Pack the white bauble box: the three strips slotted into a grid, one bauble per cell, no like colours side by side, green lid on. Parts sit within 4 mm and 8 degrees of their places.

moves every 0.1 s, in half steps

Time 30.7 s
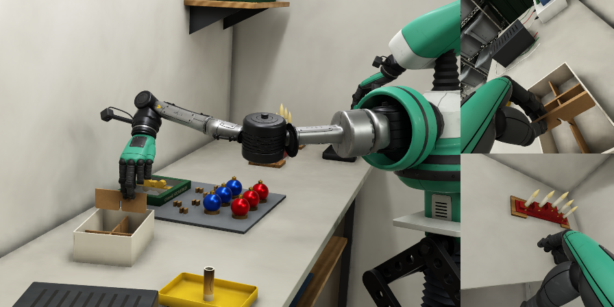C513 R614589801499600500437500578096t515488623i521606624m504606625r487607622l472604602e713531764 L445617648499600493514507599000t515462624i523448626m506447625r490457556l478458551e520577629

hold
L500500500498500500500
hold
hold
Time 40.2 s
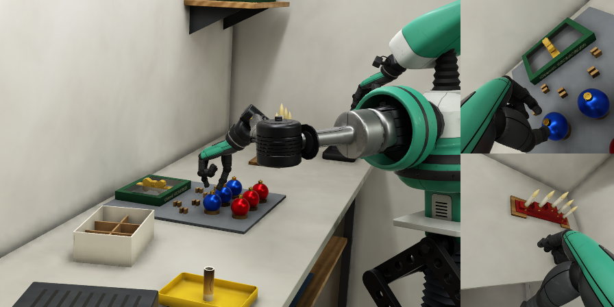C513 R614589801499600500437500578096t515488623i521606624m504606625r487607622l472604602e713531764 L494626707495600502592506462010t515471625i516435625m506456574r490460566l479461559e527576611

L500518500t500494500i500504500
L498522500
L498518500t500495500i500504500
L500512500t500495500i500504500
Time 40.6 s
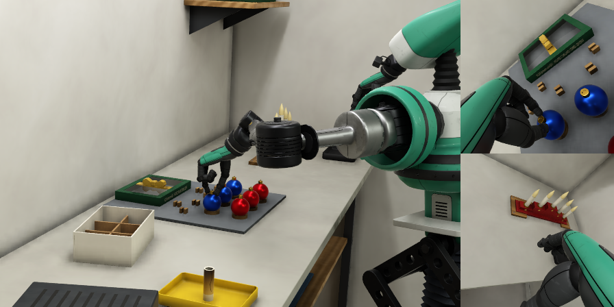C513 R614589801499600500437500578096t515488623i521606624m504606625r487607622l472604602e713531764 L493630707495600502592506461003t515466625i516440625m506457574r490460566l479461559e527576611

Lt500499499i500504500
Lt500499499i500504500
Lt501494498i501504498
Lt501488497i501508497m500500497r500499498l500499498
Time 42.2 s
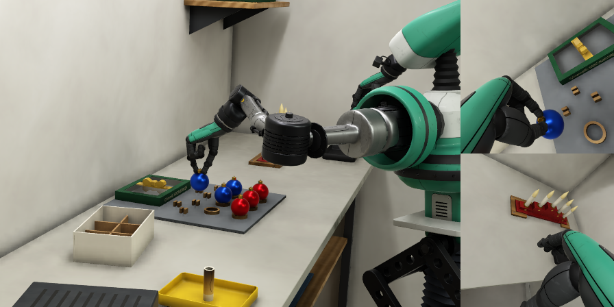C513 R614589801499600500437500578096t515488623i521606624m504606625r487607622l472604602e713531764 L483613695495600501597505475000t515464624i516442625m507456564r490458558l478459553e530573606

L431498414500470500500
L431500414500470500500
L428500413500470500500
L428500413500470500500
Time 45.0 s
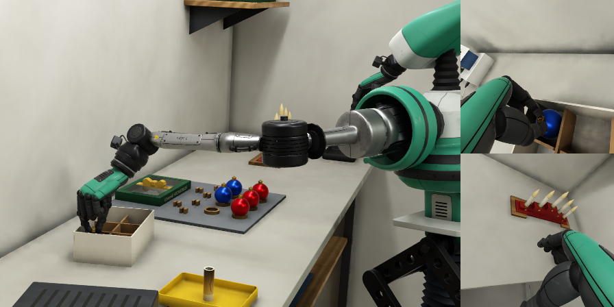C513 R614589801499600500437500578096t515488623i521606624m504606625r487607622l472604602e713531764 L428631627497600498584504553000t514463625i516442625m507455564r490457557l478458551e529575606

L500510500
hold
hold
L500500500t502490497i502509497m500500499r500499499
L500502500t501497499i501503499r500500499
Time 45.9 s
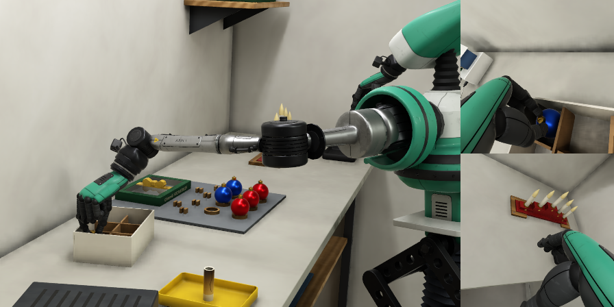C513 R614589801499600500437500578096t515488623i521606624m504606625r487607622l472604602e713531764 L428632627497600498584504553004t514466625i515439625m507455564r490457557l478458551e529575607

L500478500t500507500i500495500m500500501r500501501l500501501
L503460504m500501505r500502503
L517442515500502500500t501504500i500498500m500500504r500501503l501502505
L536440531500506500500m500501507r500503504l500501503
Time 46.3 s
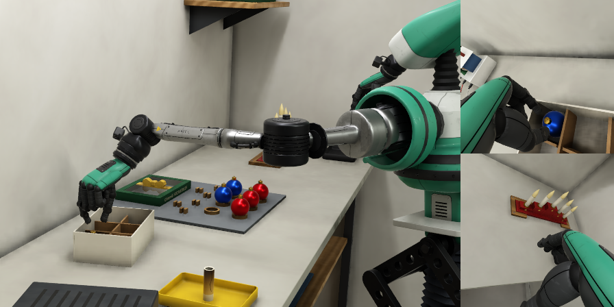C513 R614589801499600500437500578096t515488623i521606624m504606625r487607622l472604602e713531764 L430623629496600498585504553011t515471625i515435625m507456568r490459560l478460554e530574606

L561458549500514500500r500501506
L578484566500518500500m500501504l501502503
L587500572500520500500m499500502
L588504574500520498500m499500502l501501503
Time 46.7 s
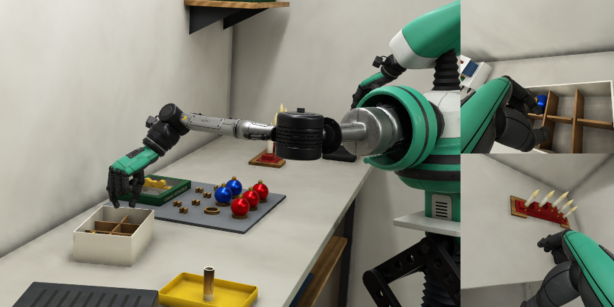C513 R614589801499600500437500578096t515488623i521606624m504606625r487607622l472604602e713531764 L445620642495600498591505542010t515471625i516436625m506457573r490460565l479462557e535569598

L588502574500520498500r500500501
L588502576502520498500m500500501
L588502574502518498500l500499501e509502490
L588504574500518498500
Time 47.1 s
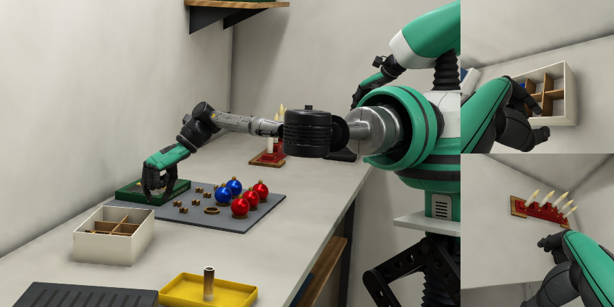C513 R614589801499600500437500578096t515488623i521606624m504606625r487607622l472604602e713531764 L463620657495600499595505529010t515471625i516436625m506457574r490460566l479461559e539567595

L588502576500520498500
L588504574500520498500
L588502574502520498500
L588502576502520498500
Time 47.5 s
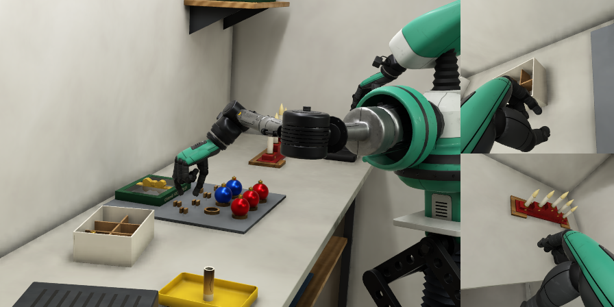C513 R614589801499600500437500578096t515488623i521606624m504606625r487607622l472604602e713531764 L481620673495600499599505516010t515471625i516436625m506457574r490460566l479461559e538568596

L588502576500520498500
L588504574500520500500
L585504573500520500500
L581504570500522500500
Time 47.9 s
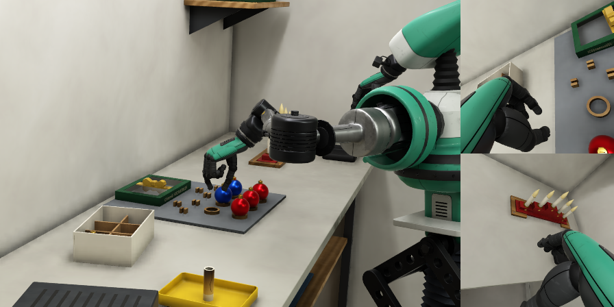C513 R614589801499600500437500578096t515488623i521606624m504606625r487607622l472604602e713531764 L498621688494600500600506502010t515471625i516436625m506457574r490460566l479461559e533571601

L576512566500516498500
L569522557500508498500
L552526544
L533522529
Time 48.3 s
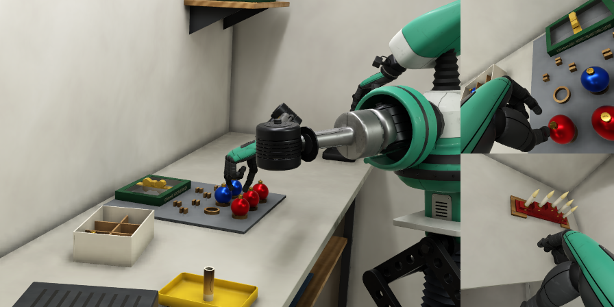C513 R614589801499600500437500578096t515488623i521606624m504606625r487607622l472604602e713531764 L511625699495600500600505496010t515471625i516436625m506457574r490460566l479461559e527577612

L517512515
hold
hold
hold
L500510498t500493499i500505500
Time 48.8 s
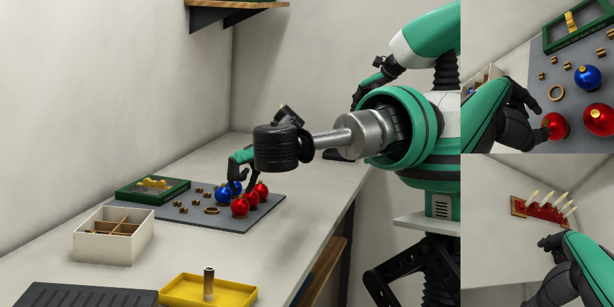C513 R614589801499600500437500578096t515488623i521606624m504606625r487607622l472604602e713531764 L512626700495600500600505496010t515471625i516436625m506457574r490460566l479461559e525579614

L500520498
L498522498i500505500
L498518498502500502500t500496500i501505500
Lt500501500i501505500
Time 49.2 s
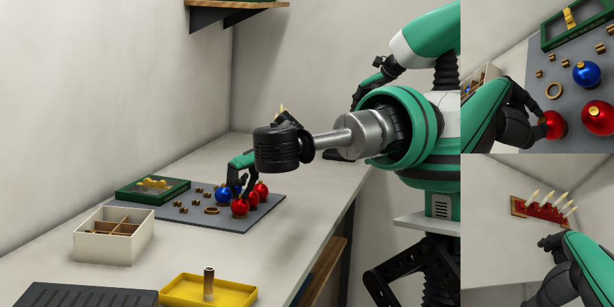C513 R614589801499600500437500578096t515488623i521606624m504606625r487607622l472604602e713531764 L512630700495600500600505496002t515465624i516441626m506457574r490460566l479461559e526580614

Lt500497499i500504498
L500506500t501494498i501507497m500500498r500500498l500500498
Lt501492498i501507497m500500497r500500497
Li501507498l500500497
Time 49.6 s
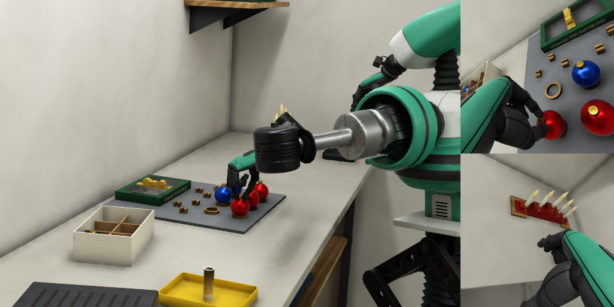C513 R614589801499600500437500578096t515488623i521606624m504606625r487607622l472604602e713531764 L512630700494600501600506496001t515466624i516442625m506456573r490460565l479461558e526580613

Lm500500497r500500497
Lm500500497l500499498
Lt501493498m500500497r500499498
L500500500
L498482500
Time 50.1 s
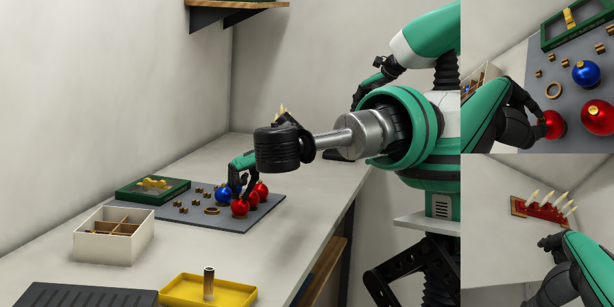C513 R614589801499600500437500578096t515488623i521606624m504606625r487607622l472604602e713531764 L512630700495600501600506496001t515465624i516443625m506456569r490459561l478460555e526580613

L498458498
L493426493t501491497i502509497m500500498r500499498l500500498
L485410482t501494499i501505499m500500497l500499498
L462430458500492500500
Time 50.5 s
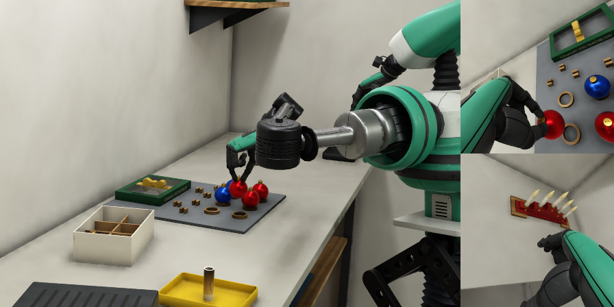C513 R614589801499600500437500578096t515488623i521606624m504606625r487607622l472604602e713531764 L510615697494600501600506496001t515465624i516442626m506456566r490458559l478459553e526576612

L440464433498482498500r499499499
L425490417498478498500
L420498412500478500500
L420498410500480500500i501507497e547474441
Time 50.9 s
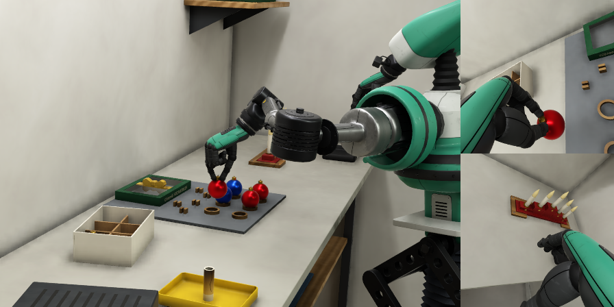C513 R614589801499600500437500578096t515488623i521606624m504606625r487607622l472604602e713531764 L494613680495600500599505511001t515465624i516442626m506456566r490458559l478459553e534569600

L420498410500480500500t500493498i501508497r500500499
L420498412500480500500t500491497i501509497m500499499r500500498l501500499
L420500412500480500500t501490497i501510497m500499498
L420500412500480500500t502489496i502511496r500499498l500500498
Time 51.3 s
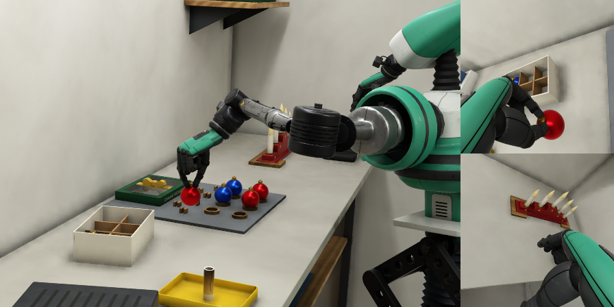C513 R614589801499600500437500578096t515488623i521606624m504606625r487607622l472604602e713531764 L478613662496600499597504525001t515465624i516443625m506455564r490458557l479459552e542565592

L422500412500480500500t501488496i502513495m500500498
L422500412498480500500t501488496
L420498412498480500500
L420498412498478502500e498508500
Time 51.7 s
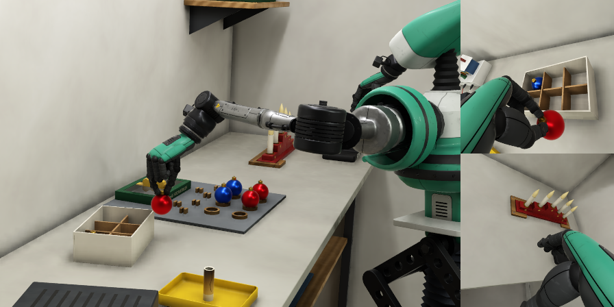C513 R614589801499600500437500578096t515488623i521606624m504606625r487607622l472604602e713531764 L462613644497600498592503538001t515465624i516443625m506455563r490457556l478459551e544564590

L420500412500478502500
L423500416500480500500
L430498423498482500500
L446498442498486502500
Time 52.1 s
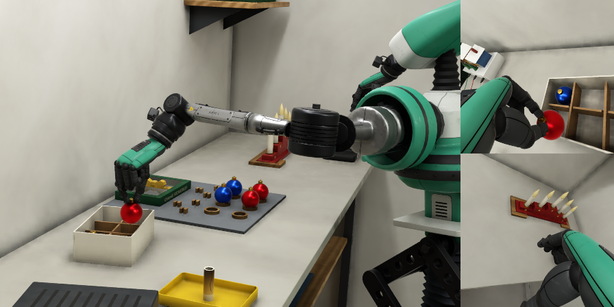C513 R614589801499600500437500578096t515488623i521606624m504606625r487607622l472604602e713531764 L447613627498600498586503551001t515465624i516443625m506455563r490457556l478459551e542566592

L463500462498492502500
L481500483
L495498495500498500500t501491497i501508497r500500499l500499500
L500498500t501495499i501505499r500501500l501500500
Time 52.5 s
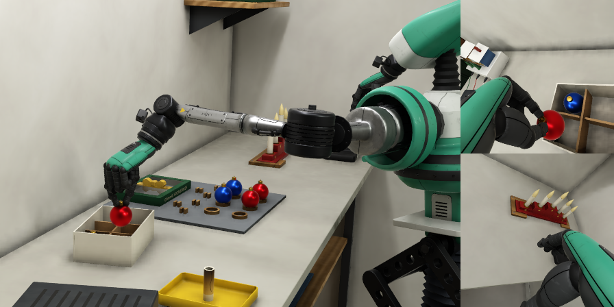C513 R614589801499600500437500578096t515488623i521606624m504606625r487607622l472604602e713531764 L444613623498600498585503553001t515465624i516443625m506455563r490457556l478458551e540566594

Lm500500502r500501501l501500501
L500502502498500502500r500501502l501501502
L502516502i501506498
L502534502501498504500
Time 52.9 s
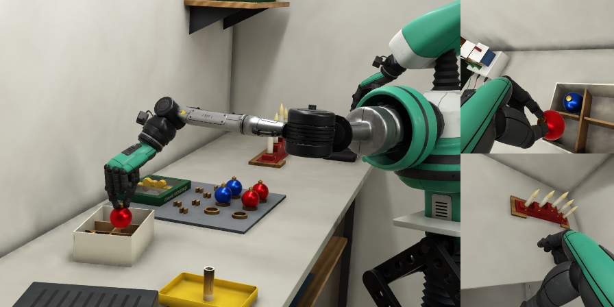C513 R614589801499600500437500578096t515488623i521606624m504606625r487607622l472604602e713531764 L444615623497600497585504553002t515466625i516443626m506455565r490458558l478459553e540566594

L502556502
L502568502
L502560500
L502544500
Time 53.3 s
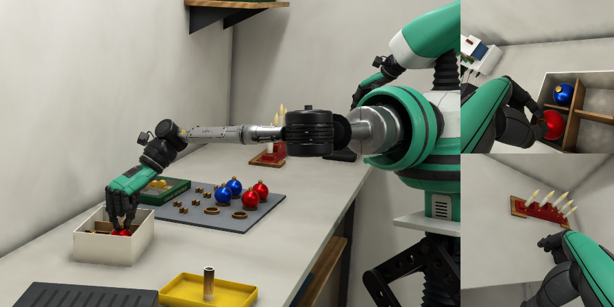C513 R614589801499600500437500578096t515488623i521606624m504606625r487607622l472604602e713531764 L444627623496600498584505554002t515466625i516443626m506455565r490458558l478459553e540567594

L500530500
L500522500
hold
hold
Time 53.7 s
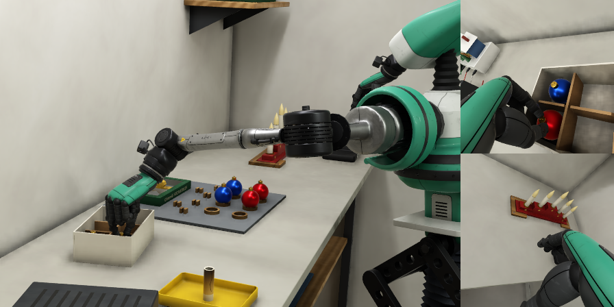C513 R614589801499600500437500578096t515488623i521606624m504606625r487607622l472604602e713531764 L444631623496600498584505554002t515466625i516443626m506455565r490458558l478459553e539567594

hold
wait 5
Lt500497499i500503499
L500500502t500501500i500501500
Li500499500
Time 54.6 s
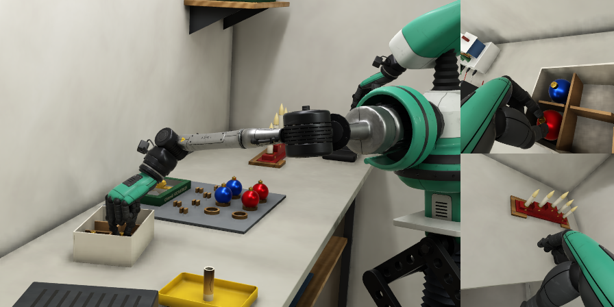C513 R614589801499600500437500578096t515488623i521606624m504606625r487607622l472604602e713531764 L444631624496600498584505554003t515467625i516442626m506455565r490458558l478459553e539567594

Lt500502500i500498500
Lt500502500i500497500
L502496498t500503500
L502480498t500504500i499494500m500501503r500500502l500500502
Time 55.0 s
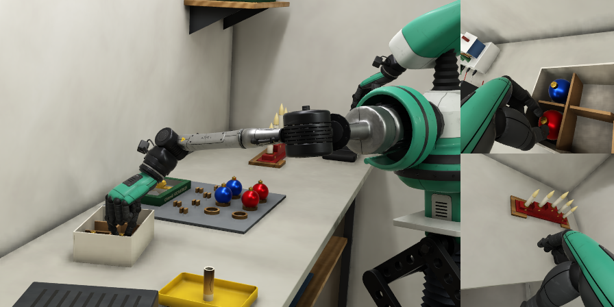C513 R614589801499600500437500578096t515488623i521606624m504606625r487607622l472604602e713531764 L444631623496600498584505554007t515469625i516440626m506455565r490458558l478459553e539567594

L502460502m500502504r500500504
L513444516500504500500t500501500m500500503l501503503
L526442534500508500500m500500502r500500503l501502503
L546460557500516500500m500500502r500500502l501501503
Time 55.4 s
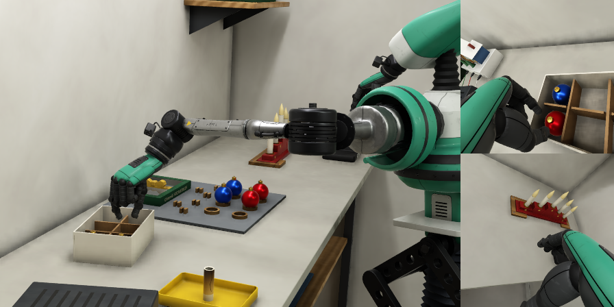C513 R614589801499600500437500578096t515488623i521606624m504606625r487607622l472604602e713531764 L447620628495600498586505551011t515471625i515435626m507456569r490458562l479462556e541565593

L561484575500524498500m500500502r500500502l500500502e518494485
L569498584500528498500m500500502r500500502l500500502e514498487
L570502588500530498500m500500502e510500490
L572502589502530500500m500500502r500501501
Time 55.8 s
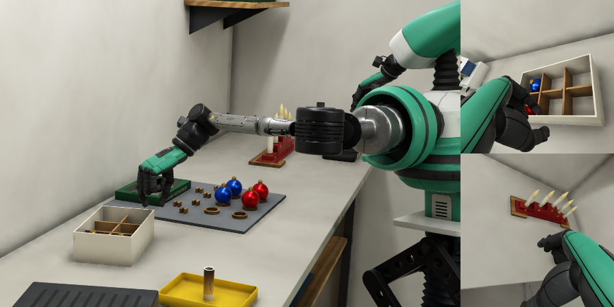C513 R614589801499600500437500578096t515488623i521606624m504606625r487607622l472604602e713531764 L461619645495600498594505532011t515471625i515435626m507457571r490458565l479461559e544564590

L574502589502528500500m500500502r500501501l500499501
L572502589502528498500m500500502
L572502591500528498500m500500502r500501501
L572502591500528498500
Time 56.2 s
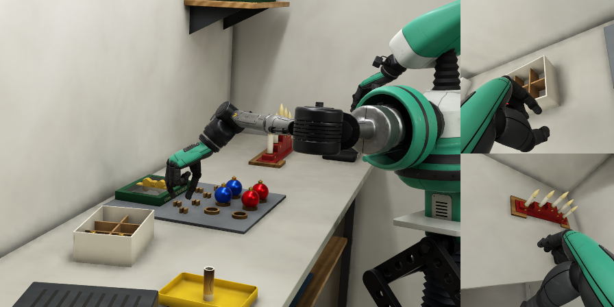C513 R614589801499600500437500578096t515488623i521606624m504606625r487607622l472604602e713531764 L476620664495600499599505513011t515471625i515435626m507457574r490460566l478461560e543564591

L572502589500528498500
L572502589502528498500
L572502589502528500500
L572500589500528500500
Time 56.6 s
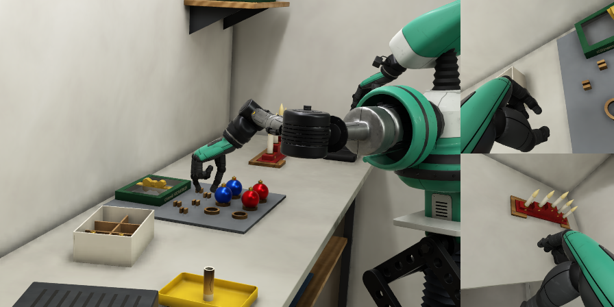C513 R614589801499600500437500578096t515488623i521606624m504606625r487607622l472604602e713531764 L491620682495600500600505494011t515471625i515435626m507457574r490460566l478461560e538567596

L572500589500528500500
L572502589500528498500
L570502588500528498500
L567502582500530500500
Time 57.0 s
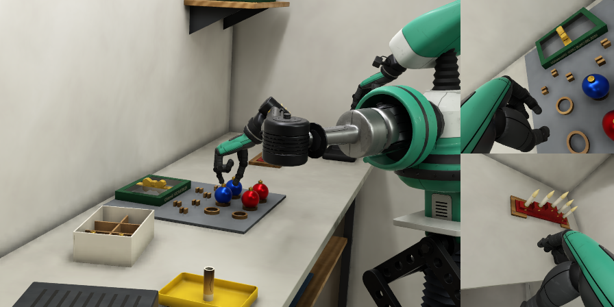C513 R614589801499600500437500578096t515488623i521606624m504606625r487607622l472604602e713531764 L505620701496600501596505474011t515471625i515435626m507457574r490460566l478461560e530573606

L564504576502530500500
L559514573502520500500e470530562
L556524568500510500500e470532574
L544526553500504500500
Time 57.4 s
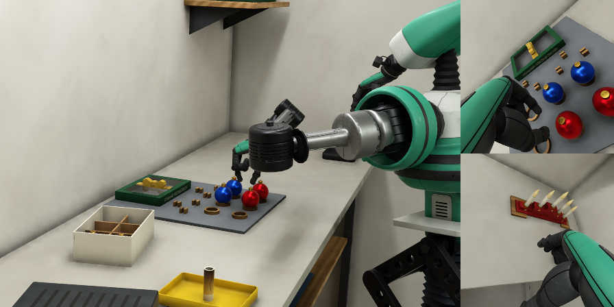C513 R614589801499600500437500578096t515488623i521606624m504606625r487607622l472604602e713531764 L517624715495600501592505462011t515471625i515435626m507457574r490460566l478461560e523580619

L528522536
L513514516
hold
hold
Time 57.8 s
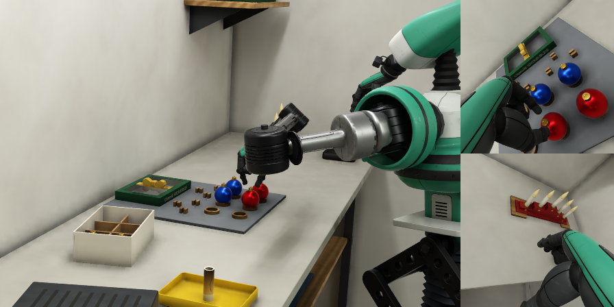C513 R614589801499600500437500578096t515488623i521606624m504606625r487607622l472604602e713531764 L520626718496600502592505462011t515471625i515435626m507457574r490460566l478461560e522583625

hold
L500508500t500496500i500504500
L500518498500500502500t500494500i500506500
L498522498t500494500i500506500
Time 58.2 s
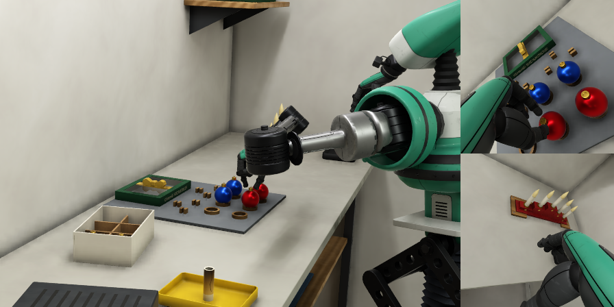C513 R614589801499600500437500578096t515488623i521606624m504606625r487607622l472604602e713531764 L520629718495600502592505462004t515467625i515439626m507457574r490460566l478461560e522583625

L498518498t501494500i501506500
L498512500t500494500i501506500
L500504500t500497499i500503499
Lt501492497i501508497m500500499r500500499l501500499
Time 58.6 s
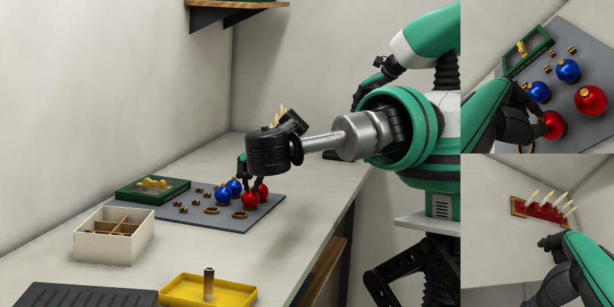C513 R614589800499600500437500578096t515488623i521606624m504606625r487607622l472604602e713531764 L520630718495600502592506462001t515465625i516441626m507457574r490460566l478461560e522584625

Lt501492496i501509496m500500497r500500497l501500497
Lt502489497i502511497
Lt501490498i501509498m500500497r500500497
Lt501489498m500500497r500500497l500500498
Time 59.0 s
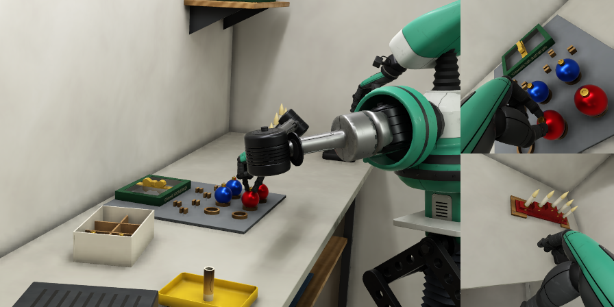C513 R614589800499600500437500578096t515488623i521606624m504606625r487607622l472604602e713531764 L519630718495600502592505462001t514465625i516442626m507456571r490460563l479461557e522584625

Lt502488497i502510497m500500497l500500498
L498502500t502487496i502512496m500500497r500499497l500500498
L498486500t502486495i502513495m500500497l500499498
L498462498
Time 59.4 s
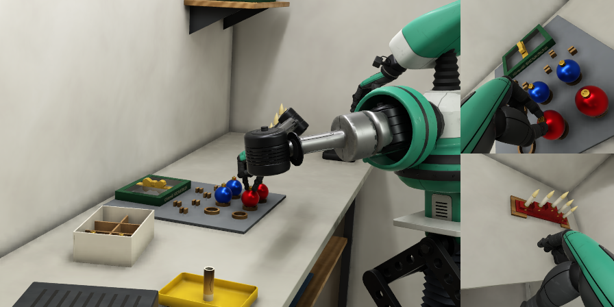C513 R614589801499600500437500578096t515488623i521606624m504606625r487607622l472604602e713531764 L519628718495600502592505462000t515465625i516443626m507456567r490459560l478460554e522584625

L495430497t502485495i503514495m500500497r500499498l501499498
L488414490500498502500
L467430471500490502500m500500497r500499498l500499498
L445460452500480500500
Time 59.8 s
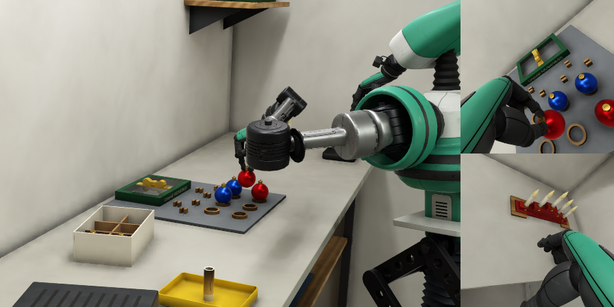C513 R614589801499600500437500578096t515488623i521606624m504606625r487607622l472604602e713531764 L515614714494600502594506466000t515464625i517443626m507456564r490458558l479459552e522580623

L427484437500474498500
L417494431500474498500m500499499r499499499
L412498426500474500500
L414500425500474500500
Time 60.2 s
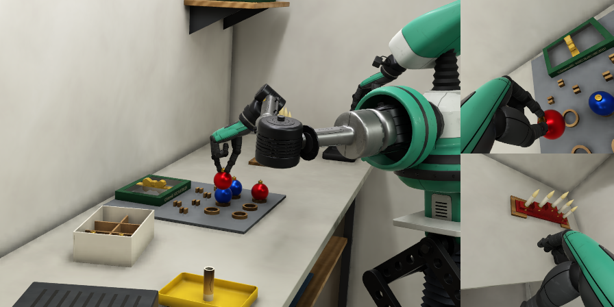C513 R614589801499600500437500578096t515488623i521606624m504606625r487607622l472604602e713531764 L498613700495600501599505484000t515464625i517443626m507455563r490457557l478458552e527575611

L415500427500474500500
L415500427500474500500
L415498427500472500500
L415498427500472500500
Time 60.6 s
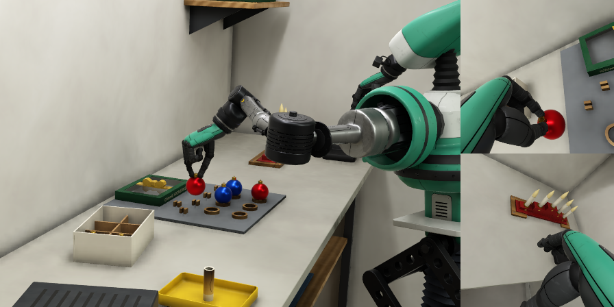C513 R614589801499600500437500578096t515488623i521606624m504606625r487607622l472604602e713531764 L480613685496600501600504503000t515464625i517443626m507455563r490457557l478458552e531571603

L415500427498474502500
L415500427498474502500
L415500427500472500500
L415498429500472500500t503485495i501514495r500499499l500500499
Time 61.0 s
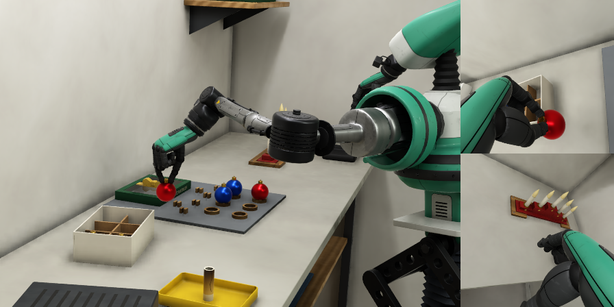C513 R614589801499600500437500578096t515488623i521606624m504606625r487607622l472604602e713531764 L463613670496600500597504522000t515464625i517443626m507455563r490457557l478458551e533570601

L415500429500474500500
L415500427498474502500
L415500427498474502500
L415498429498474502500
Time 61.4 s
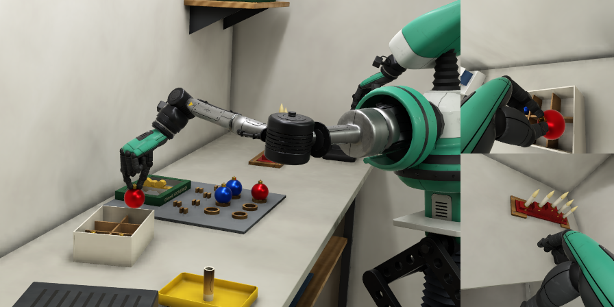C513 R614589801499600500437500578096t515488623i521606624m504606625r487607622l472604602e713531764 L445613655496600498592504540000t515464625i517443626m507455563r490457556l478458551e531572604

L420498432500474500500
L427498439500476502500
L443498453500482502500
L462500470498488502500e486502523
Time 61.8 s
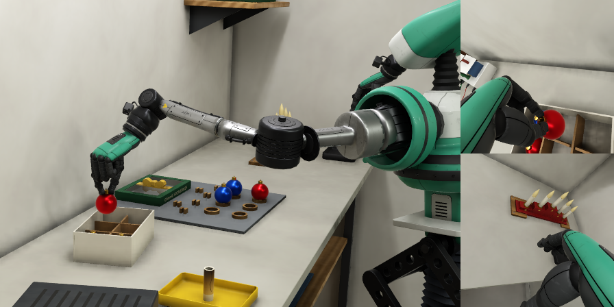C513 R614589801499600500437500578096t515488623i521606624m504606625r487607622l472604602e713531764 L432613643497600499585503553000t515464625i517443626m507455563r490457556l478458551e527575610

L481500485
hold
L500500500
L500498502
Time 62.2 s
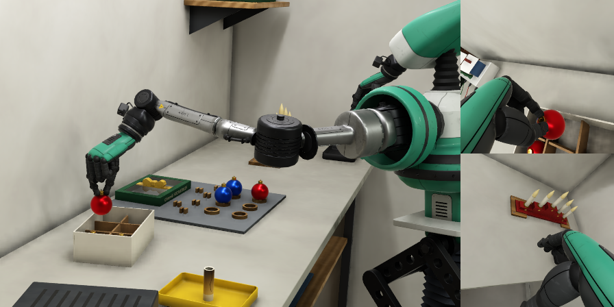C513 R614589801499600500437500578096t515488623i521606624m504606625r487607622l472604602e713531764 L430613642496600498584504554000t515464625i517443626m507455563r490457556l478458551e526575612

L500502502
L502516502
L502534502500502500500
L502554502
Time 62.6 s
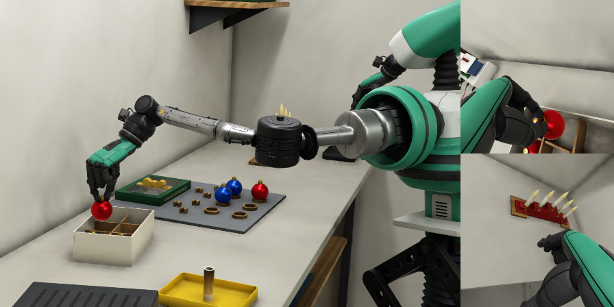C513 R614589801499600500437500578096t515488623i521606624m504606625r487607622l472604602e713531764 L430618642496600498584504553000t515464625i516443626m507455563r490457556l478458551e526575612

L502566500
L502562500
L500546500
L500530502
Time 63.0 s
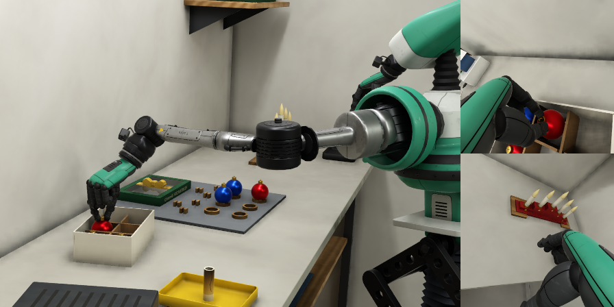C513 R614589801499600500437500578096t515488623i521606624m504606625r487607622l472604602e713531764 L430629642496600498584504553000t515464625i516443626m507455563r490457556l478458551e527577611

L500520500
L500510500
hold
L502500500
hold
